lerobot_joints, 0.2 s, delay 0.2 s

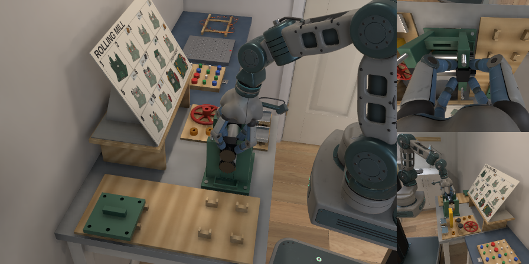R joints -93 113 7 121 -9 44 -71, 394 82 145, 16 6 -99, 53 84 13, 40, tips 0 -29 156, 31 0 157, 0 30 157, -30 0 157. Torso joints 591. Base. Camera 156 875 849, 30 -71 -63, -92 -39 0
{"j1.pos": -92.8, "j2.pos": 113.2, "j3.pos": 6.9, "j4.pos": 120.8, "j5.pos": -8.7, "j6.pos": 44.3, "j7.pos": -71.4, "grip.pos": 25, "thumb_x.pos": 0.0, "thumb_y.pos": -28.9, "thumb_z.pos": 156.3, "index_x.pos": 30.5, "index_y.pos": 0.0, "index_z.pos": 156.8, "middle_x.pos": 0.0, "middle_y.pos": 30.1, "middle_z.pos": 157.1, "ring_x.pos": -30.2, "ring_y.pos": 0.0, "ring_z.pos": 156.6, "t1.pos": 590.9, "forward.pos": 0.0, "left.pos": 0.0, "turn_left.pos": 0.0}

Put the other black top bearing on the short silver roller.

{"j1.pos": -92.9, "j2.pos": 113.2, "j3.pos": 6.8, "j4.pos": 120.8, "j5.pos": -8.8, "j6.pos": 44.3, "j7.pos": -71.4, "grip.pos": 28, "thumb_x.pos": 0.0, "thumb_y.pos": -32.5, "thumb_z.pos": 156.7, "index_x.pos": 33.8, "index_y.pos": 0.0, "index_z.pos": 157.0, "middle_x.pos": 0.0, "middle_y.pos": 33.7, "middle_z.pos": 157.3, "ring_x.pos": -33.7, "ring_y.pos": 0.0, "ring_z.pos": 156.7, "t1.pos": 590.9, "forward.pos": 0.0, "left.pos": 0.0, "turn_left.pos": 0.0}
